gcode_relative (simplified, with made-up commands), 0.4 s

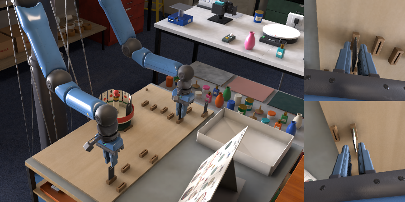R 612 -307 121, 0 10 -99, -100 -1 0, 18. L 596 211 62, 0 0 -100, -100 0 0, 18. Base. Camera 1314 -1081 1066, -48 69 -54, 80 60 6

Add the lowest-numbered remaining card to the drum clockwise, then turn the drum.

T2 G91 G1 X-0.1 Y-0.1 Z-0.1 A0.0 B0.0 C0.0 S0.3
